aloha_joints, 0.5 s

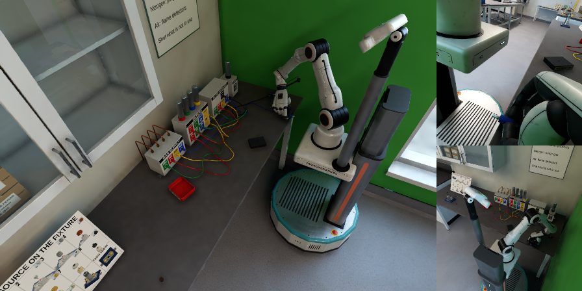R joints 36 34 108 -15 95 -161, 341 -183 836, -40 -4 -92, -10 99 0, 0, tips 25 54 152, 26 81 154, 9 61 91, -14 58 82, -31 58 74. Torso joints 507. Base. Camera -7 1182 2049, 39 -55 -73, -86 -51 -7
[0.631, 0.602, 1.879, -0.260, 1.663, -2.802, 0.00, 0.025, 0.054, 0.152, 0.026, 0.081, 0.154, 0.009, 0.061, 0.091, -0.014, 0.058, 0.082, -0.031, 0.058, 0.074, 0.507, 0.000, 0.000, 0.000]

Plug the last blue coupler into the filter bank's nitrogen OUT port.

[0.629, 0.544, 1.884, -0.291, 1.731, -2.817, 0.00, 0.029, 0.083, 0.136, 0.032, 0.053, 0.137, 0.009, 0.064, 0.089, -0.015, 0.061, 0.079, -0.030, 0.059, 0.073, 0.507, 0.000, 0.000, 0.000]
